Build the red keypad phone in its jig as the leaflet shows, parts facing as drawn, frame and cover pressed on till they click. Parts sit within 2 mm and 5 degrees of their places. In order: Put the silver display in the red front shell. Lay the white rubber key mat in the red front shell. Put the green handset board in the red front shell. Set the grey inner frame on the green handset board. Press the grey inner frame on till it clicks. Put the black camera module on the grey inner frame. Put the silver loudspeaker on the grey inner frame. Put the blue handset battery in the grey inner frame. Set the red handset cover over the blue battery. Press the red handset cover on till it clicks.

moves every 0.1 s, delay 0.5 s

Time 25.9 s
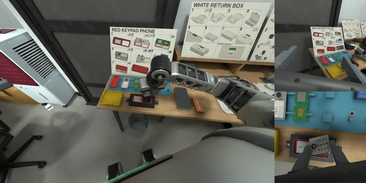C550 R517600324494595530599501517047e590569302 L406544299557507582581513443110e401589207

R500506499e501498501
hold
hold
hold
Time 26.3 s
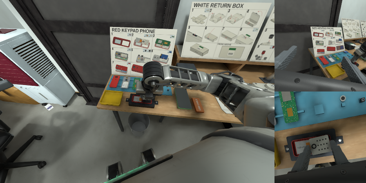C550 R516603320503596529600500491047e585567306 L406544299557507582581513443110e401589207

R501504501500502501500
R501507501500503502500
R501507501
R500505500
hold
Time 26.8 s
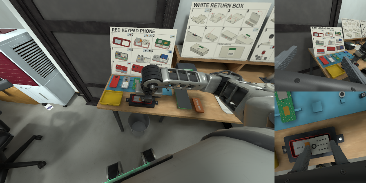C550 R516605320503596529599500490047e585566307 L406544299557507582581513443110e401589207

hold
hold
R500500500500500500505
hold
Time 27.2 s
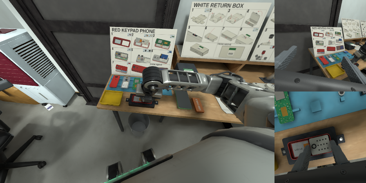C550 R516607320502596529599501487047e586567306 L406544299557507582581513443110e401589207

hold
hold
hold
R500498500
R498492505e498493505
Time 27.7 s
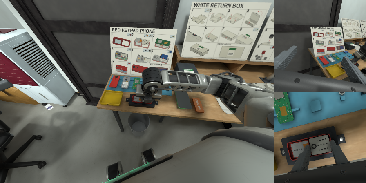C550 R516608320502596529599501487052e586567306 L406544299557507582581513443110e401589207

R494484515502500500500e494483512
R490484526503500500503
R485488537504500499500
R482493543504500499500
R482497546505499499500
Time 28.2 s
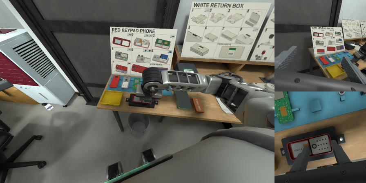C550 R516608320503596529599501487052e586567306 L406544299557507582581513443110e401589207

R483501545505499499500
R483505543505500499500
R485508536504500500500
R490511525503499500500
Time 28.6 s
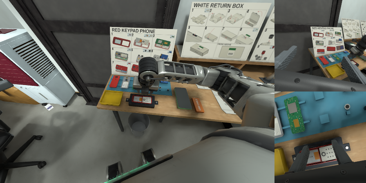C550 R512602331503595532599501487055e581562311 L406544299557507582581513443110e401589207

R495510514
hold
R499501501501500500500
hold
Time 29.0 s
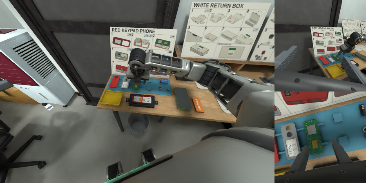C550 R504602350505592538599500487055e572560315 L406544299557507582581513443110e401589207

hold
hold
hold
R501500499
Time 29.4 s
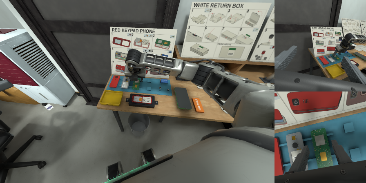C550 R501606357505591540599500488055e568561315 L406544299557507582581513443110e401589207

hold
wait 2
R500507501
R500513501501499501500
R500513500
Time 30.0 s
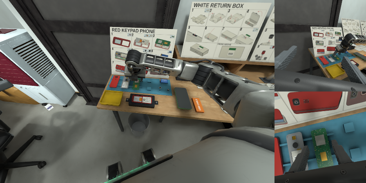C550 R501606357505591541599500488055e568561315 L406544299557507582581513443110e401589207

R500509500501500500493
R499507500500500500500
R499504500
hold
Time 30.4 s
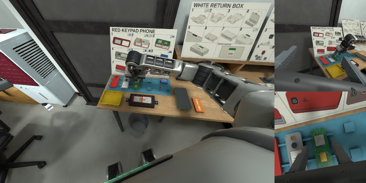C550 R501608357505591541599500488055e568561315 L406544299557507582581513443110e401589207

hold
R500501500500500500496
hold
R501500500500500500497
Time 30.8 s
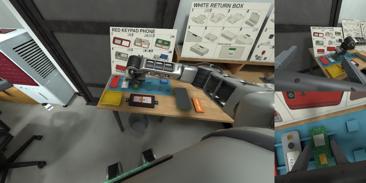C550 R501611357504591542599501489048e569563314 L406544299557507582581513443110e401589207

hold
R500500500500500500497
hold
hold
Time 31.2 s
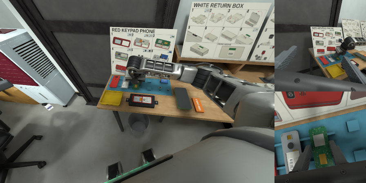C550 R501612357504591542599501489044e569563314 L406544299557507582581513443110e401589207

hold
R500492499500499500500
R500484498500497500500
R501481493500491500500
R502483488499484499500
R503487487499482499500
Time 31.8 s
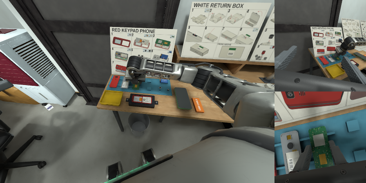C550 R501612357504591542599501489043e569563314 L406544299557507582581513443110e401589207

R502490487500482500500
R501493486500481500500
R502495486499481499500
R502496486499482499500
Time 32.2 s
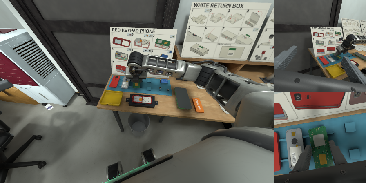C550 R502606355500591542600501499043e571561315 L406544299557507582581513443110e401589207

R502497486499482499500
R502498486499482499500
R502498485499482500500
R502499485499481500500
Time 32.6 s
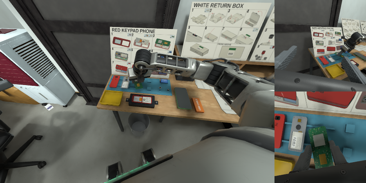C550 R502601349489591540596500527043e578558313 L406544299557507582581513443110e401589207

R503499486499481499500e513492496
R503500486499482499500
R502499485500482500500
R503501484499482500500
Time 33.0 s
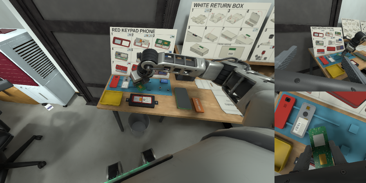C550 R503600343480592535585499552043e584556312 L406544299557507582581513443110e401589207

R503501485499482499500
R503502485499482499500
R502502485499481499500
R503503485499481499500
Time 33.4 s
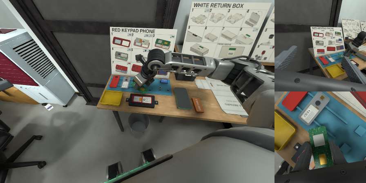C550 R505600336472592527568499574043e590554309 L406544299557507582581513443110e401589207

R503504485499482500500
R503507485499482500500
R503509486500484500500
R502510491500490500500
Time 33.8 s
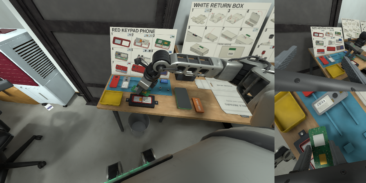C550 R506600329467593517545499589043e595553307 L406544299557507582581513443110e401589207

R501510496
R500506500500499499500
hold
R500500500500500500500
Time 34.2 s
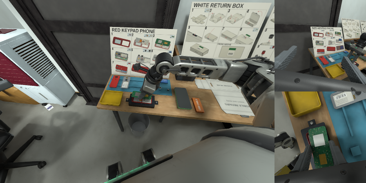C550 R507603323464593507518500598043e597552305 L406544299557507582581513443110e401589207

hold
hold
R500502500500499501500
R501505500501499501500
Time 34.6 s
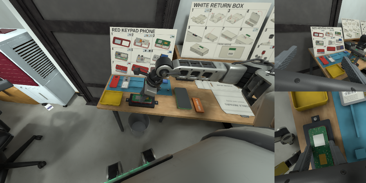C550 R507606321464593505512500599043e598553305 L406544299557507582581513443110e401589207

R501506500
R500504500
hold
hold
R500500500500500500505
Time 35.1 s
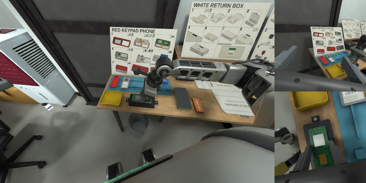C550 R507606321463593504512500599043e598553304 L406544299557507582581513443110e401589207

hold
hold
R500498500
R499496501500501500500
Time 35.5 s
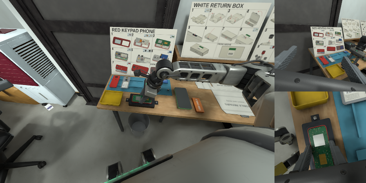C550 R508608321463593505511499599043e598554304 L406544299557507582581513443110e401589207

R497490506500506500500
R493487510500511500503
R491489514501515501500
R490492516501517501500
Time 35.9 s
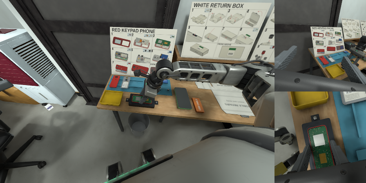C550 R508608321463593505511499599048e598554304 L406544299557507582581513443110e401589207

R490495516501518500500
R490497516501518500500e486500509
R490497516500518501500
R490497516500518501503
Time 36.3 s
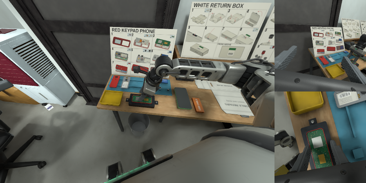C550 R506604324464593508520499598051e597553305 L406544299557507582581513443110e401589207

R490498515501518500500
R490499515501518500500
R491499515501518501500
R491499515501518501503
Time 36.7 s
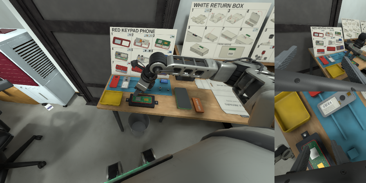C550 R502602330466592518545498589051e591554309 L406544299557507582581513443110e401589207

R491499516501518500500
R491500516501518500500
R491500515501518501500
R491501515501517501503
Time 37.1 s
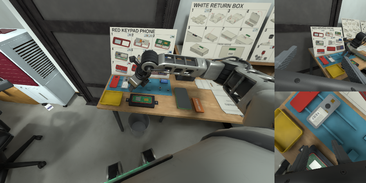C550 R497601337472592527567498574054e584556312 L406544299557507582581513443110e401589207

R491501515500517500500
R491501515500518500500
R491502514501518501500
R491503514501518501500
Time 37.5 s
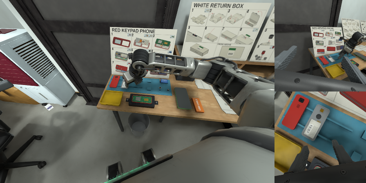C550 R493601344480592535585498553057e575558315 L406544299557507582581513443110e401589207

R491503514501518500500
R491504514501517500500
R492507513501515501500
R494509510501513501500
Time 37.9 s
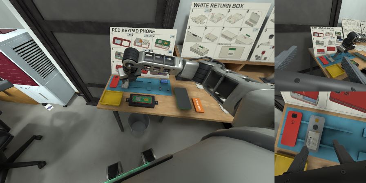C550 R489601351489591539596499528060e566559317 L406544299557507582581513443110e401589207

R496506506501508500500
hold
R500500500500500500500
hold
